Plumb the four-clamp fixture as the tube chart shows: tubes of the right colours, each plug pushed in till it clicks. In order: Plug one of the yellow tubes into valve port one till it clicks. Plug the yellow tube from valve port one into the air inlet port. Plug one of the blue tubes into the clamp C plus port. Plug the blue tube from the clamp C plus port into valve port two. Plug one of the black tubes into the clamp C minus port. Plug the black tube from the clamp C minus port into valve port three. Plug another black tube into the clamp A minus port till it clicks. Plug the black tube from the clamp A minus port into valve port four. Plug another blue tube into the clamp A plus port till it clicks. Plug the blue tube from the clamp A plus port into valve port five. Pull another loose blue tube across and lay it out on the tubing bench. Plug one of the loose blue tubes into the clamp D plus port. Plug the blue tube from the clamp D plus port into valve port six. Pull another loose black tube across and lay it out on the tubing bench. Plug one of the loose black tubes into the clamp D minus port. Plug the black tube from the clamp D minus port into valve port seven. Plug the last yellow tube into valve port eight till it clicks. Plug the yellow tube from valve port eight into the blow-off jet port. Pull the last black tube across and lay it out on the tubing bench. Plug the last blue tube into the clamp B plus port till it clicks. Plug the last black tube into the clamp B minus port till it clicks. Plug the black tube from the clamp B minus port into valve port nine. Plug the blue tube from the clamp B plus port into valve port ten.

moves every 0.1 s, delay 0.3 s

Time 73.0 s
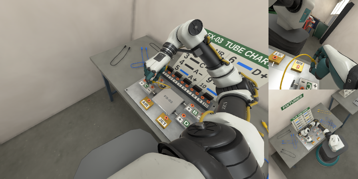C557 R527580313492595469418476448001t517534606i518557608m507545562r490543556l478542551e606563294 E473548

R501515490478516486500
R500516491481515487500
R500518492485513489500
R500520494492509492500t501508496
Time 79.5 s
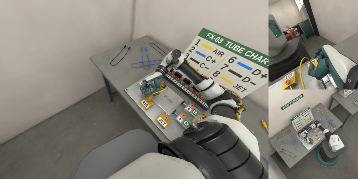C557 R528597309496554416400496502011t518528607i518565608m507543571r490541561l479539556e604577289 E473548

R494475546524510508500r500500502
R494482546522510507500r500501501
R495488543520509506500r500501501
R496493535516507504500
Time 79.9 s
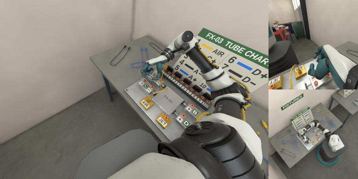C557 R525582329478576439402481511011t518528607i518565608m506543574r490539565l479540559e603569295 E473548

R497496525512505503500
R498497514507503502500
hold
hold
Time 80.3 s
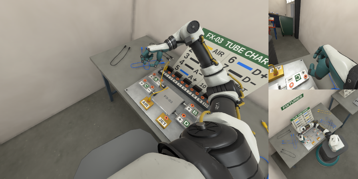C557 R523578346467587463406471516011t518528607i518565608m506543574r491540566l479540559e599571298 E473548

R499499498
hold
B501501498
B503506493
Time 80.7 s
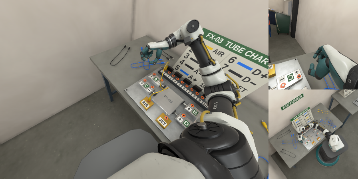C557 R523578349465588467406469516011t518528607i518565608m506543574r491540566l479540559e599572298 E473548

B506512486
B510519479
B514525472
B518531465
B521536459
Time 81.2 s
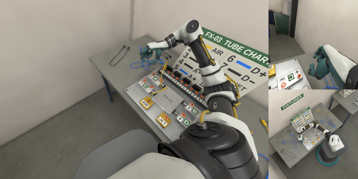C557 R522579349465588467406469516011t518528607i518565608m506543574r491540566l479540559e597572297 E473548

B524542452
B527546447
B530550442
B531552438
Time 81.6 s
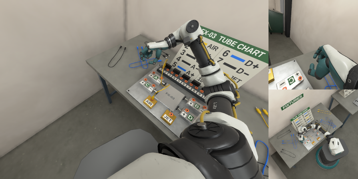C557 R522578349465588467406469516011t518528607i518565608m506543574r491540566l479540559e598572298 E473548

B534556434
B536559432
B536560430
B537560429
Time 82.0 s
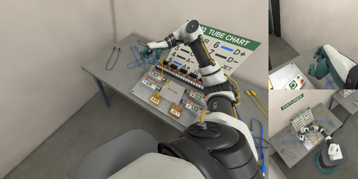C557 R523578349465588467406469516011t518528607i518565608m506543574r491540566l479540559e597572296 E473548

B538561428
B537560429
B537561429
B536559431
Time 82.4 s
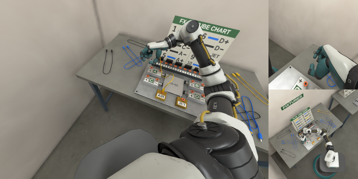C557 R523578349465588467406469516011t518528607i518565608m506543574r491540566l479540559e597572296 E473548

B534556434
B531553438
B530550441
B527546446
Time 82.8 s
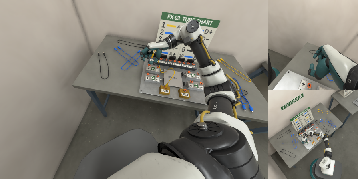C557 R523578349465588467406469516011t518528607i518565608m506543574r491540566l479540559e599572299 E473548

B524542452
B521537458
B518531464
B514525471
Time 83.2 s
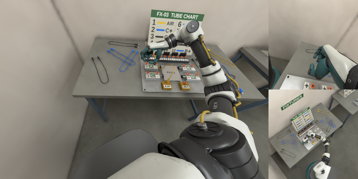C557 R523579349465588467406469516011t518528607i518565608m506543574r491540566l479540559e599572298 E473548

B511519478
B507513485
B504506492
hold
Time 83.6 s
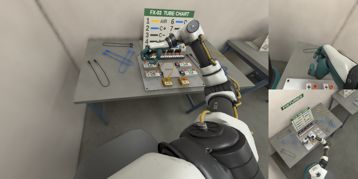C557 R524578349465588467406469516011t518528607i518565608m506543574r491540566l479540559e600571297 E473548

hold
hold
hold
hold
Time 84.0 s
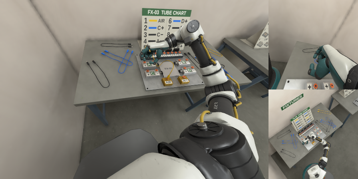C557 R523578349465588467406469516011t518528607i518565608m506543574r491540566l479540559e600571298 E473548

hold
hold
R500498500501500500500
R498498510505502501500
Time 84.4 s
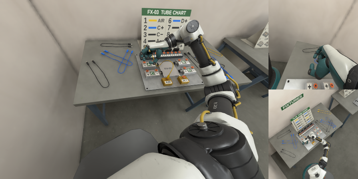C557 R523578349465588467406469516011t518528607i518565608m506543574r491540566l479540559e599572298 E473548

R497497522509504501500
R496498537514507501500
R494498547518508501500
R493498553521509500500
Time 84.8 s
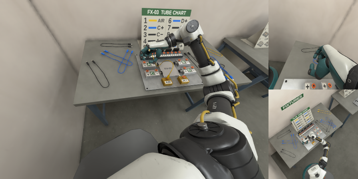C557 R522578354463589474407467517011t518528607i518565608m506543574r491540566l479540559e596574300 E473548

R492497556521509499500
R491498558521509497500
R489498558520508495500
R487499557520507492500
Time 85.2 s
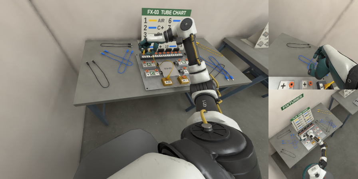C557 R520578373461592499409462518011t518528607i518565608m506543574r491540566l479540559e587579305 E473548

R484500557520505490500
R481507555520503486500
R479516552519502484500
R477529544518500481500
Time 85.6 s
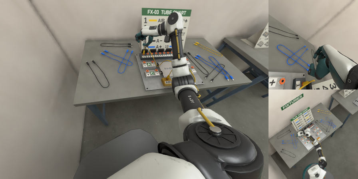C557 R516578398470591527408465517011t518528607i518565608m506543574r491540566l479540559e567582314 E473548

R477540534517497480500
R479544523515496481500
R484541515512496484500
R490533507508497490500
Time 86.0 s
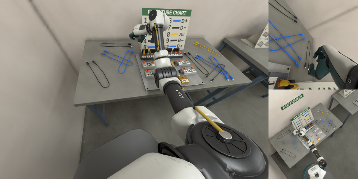C557 R509587419490587549402483511011t518528607i518565608m506543574r491540566l479540559e544577322 E473548

R496524502
R499515499501500499500
R499507498
hold
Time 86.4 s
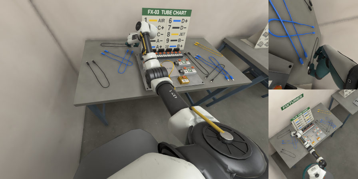C557 R504604426502580560400500504011t518528607i518565608m506543574r491540566l479540559e533578321 E473548

R500500498
hold
hold
hold
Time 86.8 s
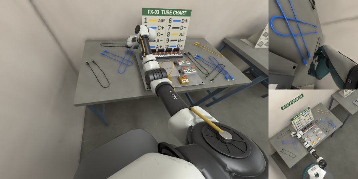C557 R504606426503580560400500504011t518528607i518565608m506543574r491540566l479540559e533579320 E473548

hold
hold
R500497498
R500497497
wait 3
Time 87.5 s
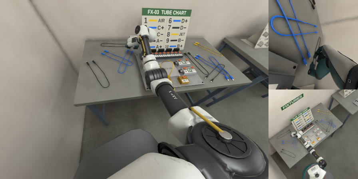C557 R504606426503580560400500504011t518528607i518565608m506543574r491540566l479540559e533579320 E473548

R501504499500503500500
R502511499500506500500
R502515500500507500500
R502514500501506500500
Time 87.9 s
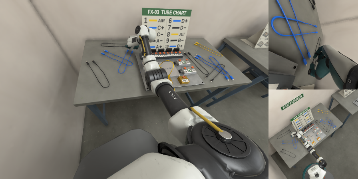C557 R504607426503580560400500506011t518528607i518565608m506543574r491540566l479540559e533580320 E473548

R501513499501504500500
R500511499500502500500
R500508499
R500507498
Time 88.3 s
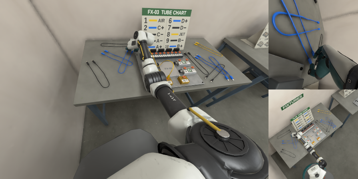C557 R505614426508580560401500514011t518528607i518565608m506543574r491540566l479540559e532583318 E473548

hold
hold
R500501498
hold
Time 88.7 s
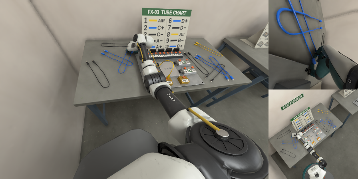C557 R505617426508580560401500515011t518528606i518565608m506543574r491540566l479540559e532584318 E473548

hold
Rt500505500i500495500
hold
hold
Ri501495500
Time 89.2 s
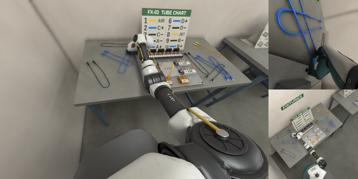C557 R505617427508580560401499515011t518528606i518565608m506543574r491540566l479540559e532584318 E473548

Rt500501500i501495500
Rt500501500i501495500
Rt500499500i500499500
Rt501505497i501495497m500500498r500500499l500500499
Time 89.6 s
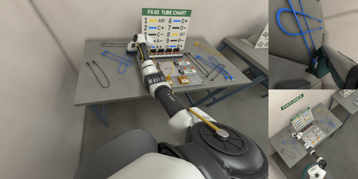C557 R505617427508580560401499514004t517533606i518561608m506543574r491540566l479540559e532584318 E473548

Rt502511494i502490494m500500497r500500497l500500497
Rt502514492i503487492m500500497
Ri502487493m500500497r500500497l501501498
Rt502515493i503486493m500500497r499500497l501501498
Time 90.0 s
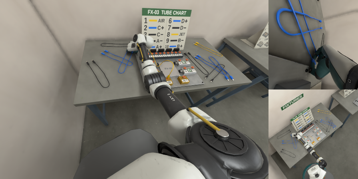C557 R505617427508580560401499514002t517534606i519558607m506543573r491540565l479540559e532584318 E473548

R500500498m500500497l501501498
Rt502514492m500500497r500500497l500500498
R500499498i503486492m500500497r500501497l500500498
R500497498
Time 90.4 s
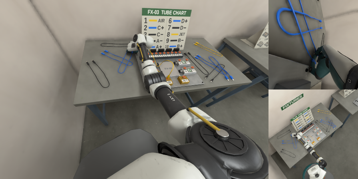C557 R505617427508580559401499514001t518535606i519558607m506543569r490540561l479541555e532584318 E473548

R500494498m500500497r500501497l500501498
R500489498t502512493i503488493m500500497l500501498
R500484498t501507496i502493496r500501498
R500481499t500506497i499494497m500501498l500501499
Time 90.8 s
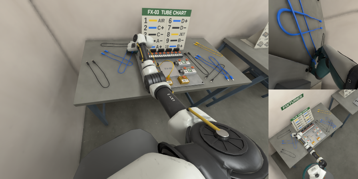C557 R505617426508580559401500514001t517534606i518558607m506543566r490541559l479541553e532584318 E473548

R500482499t501505498r499501499
Rm500502499r499502499
R500495498t502506497
hold
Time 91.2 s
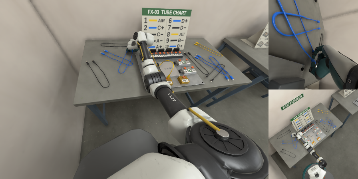C557 R505611426508580559401500514001t517535606i520558608m506544563r490542556l478542551e532582319 E473548

hold
R501486497500499500500
R502473495500498500500
R504457490499496499500
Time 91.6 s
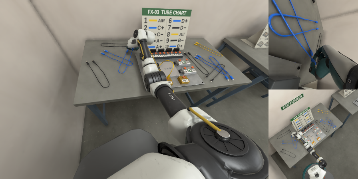C557 R505610426508580559401500514002t518534606i518558608m506545562r490543556l478542551e532582319 E473548

R506449485497495498500
R509443480496494498500i501493496
R511444475495493497500t501509496i502492495
R515451467492492494500t501510495i502490495
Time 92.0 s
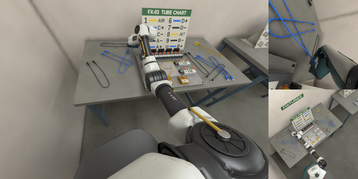C557 R506601424507580559401500512002t518534606i518558608m506545562r490543556l478542551e534581319 E473548

R519460460490492492500t501512494i502489494
R522474455494492493500t501513493i502487493
R522485453500492494500t502515492i503486491
R523494452507492493500
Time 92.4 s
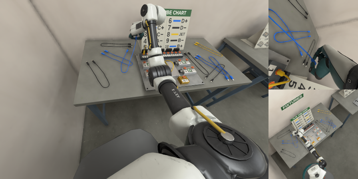C557 R511580415506584554400506502002t518534606i519558608m506545562r490543556l478542551e537575322 E473548

R523497451512491492500t502516491i501485490
R524500447512489489500
R525500444510488486500
R522499448502488487500
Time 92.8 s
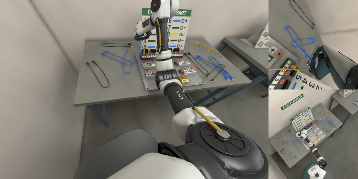C557 R520573397509583555402516491002t518535606i520557608m506545562r490543556l478542551e548581319 E473548

R519500455494488491500
R515500467484490498500
R512500475476492504500
R510498478474496507500
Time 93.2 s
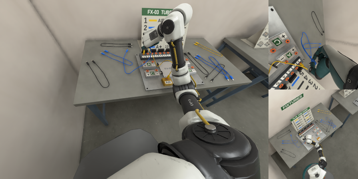C557 R530572374512573567409535478002t517535606i519557608m506545562r490543556l478542551e578584308 E473548

R511498476475498507500
R510497478480500505500
R509498481484501504500
R505498489491501502500t503515492i503486491
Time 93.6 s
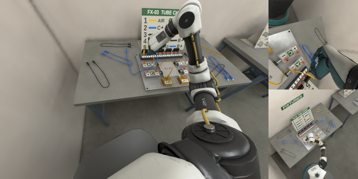C557 R535574363503590543411522461002t517535606i519557608m506545562r490543556l478542551e589574306 E473548

R501498495t502510495i501490494
R499498498499500500500t502508497i502492496
hold
hold
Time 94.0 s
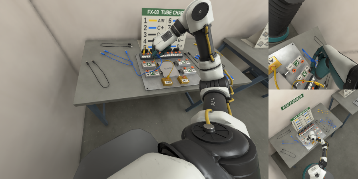C557 R538574356499597526410510459002t518534606i518557608m506545562r490543556l478542551e593570304 E473548

hold
hold
R499499500
hold
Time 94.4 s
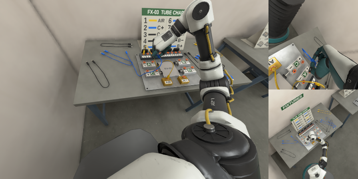C557 R538574356499597525410510458002t518535607i519557608m506545562r490543556l478542551e593570304 E473548

R499499499
hold
hold
hold
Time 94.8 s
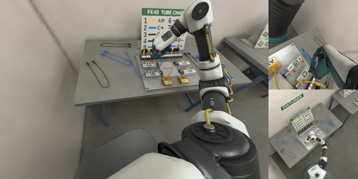C557 R538574357499597525410510458002t518535607i519557608m506545562r490543556l478542551e593571304 E473548

B499498503
B497494508
B494491512
B492488515
B491485519
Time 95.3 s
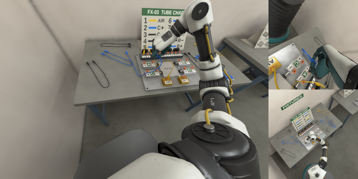C557 R538574356499597525410510458002t518535607i519557608m506545562r490543556l478542551e593571304 E473548

B490482524
B488480527
B487477530
B485474534
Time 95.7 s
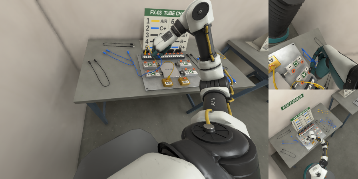C557 R538574356499597525410510459002t518535607i519557608m506545562r490543556l478542551e594570304 E473548

B484472538
B482469540
B481467543
B480465546
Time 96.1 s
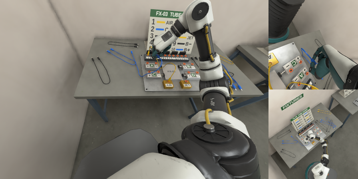C557 R538574356499597525410510458002t518535607i519557608m506545562r490543556l478542551e594570305 E473548

B480463549
B479461550
B478460552
B477459554
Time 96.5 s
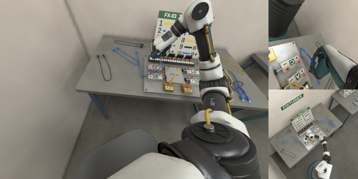C557 R538574357499597525410510458002t518535607i519557608m506545562r490543556l478542551e594571306 E473548

B477458555
B476457556
B476456557
B475455558
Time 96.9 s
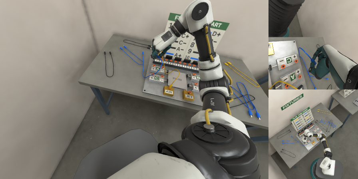C557 R538574357499597525410510458002t518535607i519557608m506545562r490543556l478542551e594571306 E473548

B476456557
R499498499 B475455559
B476456558
B476456557
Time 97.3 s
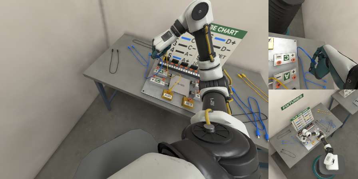C557 R538574357499597525410510458002t518535607i519557608m506545562r490543556l478542551e594571306 E473548

B476457556
B477458555
B478459554
B478461551
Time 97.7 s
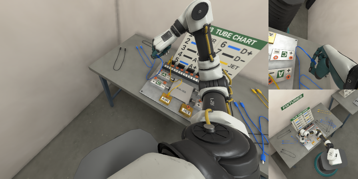C557 R538574357499597525410510458002t518535607i519557608m506545562r490543556l478542551e593571306 E473548

B479463548
B480464547
B481466545
B482468542
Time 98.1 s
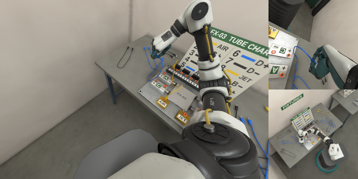C557 R538574357499597525410510458002t518535607i519557608m506545562r490543556l478542551e592571304 E473548

B483471539
B485474535
B486476531
B487478528
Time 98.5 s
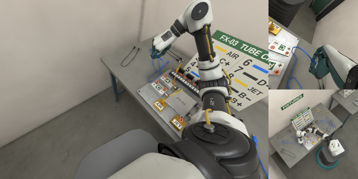C557 R538574357499597525410510458002t518535607i519557608m506545562r490543556l478542551e593571306 E473548

B489481525
B491484521
B492487517
B494490513
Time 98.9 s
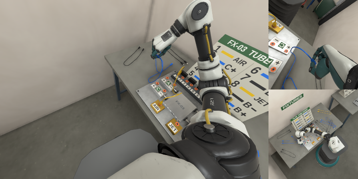C557 R538574356499597525410510458002t518535607i519557608m506545562r490543556l478542551e593571304 E473548

B496494509
B498497505
hold
hold
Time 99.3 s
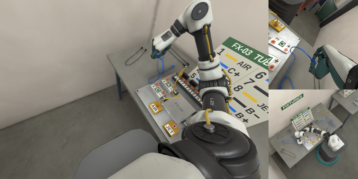C557 R538574356499597525410510458002t518535607i519557608m506545562r490543556l478542551e592571305 E473548

hold
hold
R503498493495501500500
R505499486489502501500
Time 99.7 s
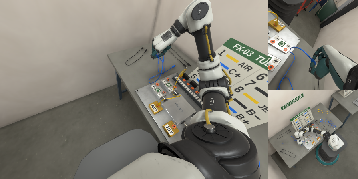C557 R538574356499597525410510458002t518535607i519557608m506545562r490543556l478542551e593571304 E473548

R508501480482505501500
R510503476476507500500
R510505476473508499500
R509506477473509499500
